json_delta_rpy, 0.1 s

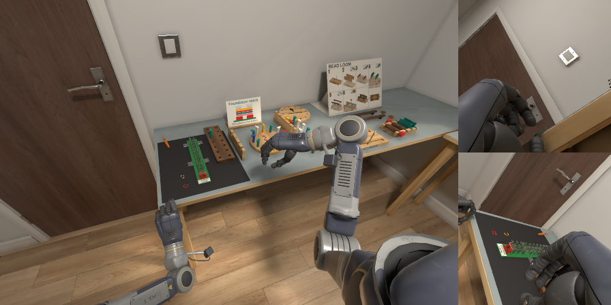R 493 -293 172, 22 27 -94, 60 72 35, 14, tips 15 32 124, 21 62 126, 3 61 125, -13 62 122, -27 64 110. L 560 40 2, 98 0 -21, -21 0 -98, 5, tips 17 -32 106, 18 -61 108, 6 -44 74, -10 -40 66, -21 -39 60. Base. Camera 114 -28 597, 72 -24 -65, -32 -95 0

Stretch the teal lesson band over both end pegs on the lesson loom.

{"left": {"position": {"x": 0.3, "y": -0.2, "z": -0.6}}}
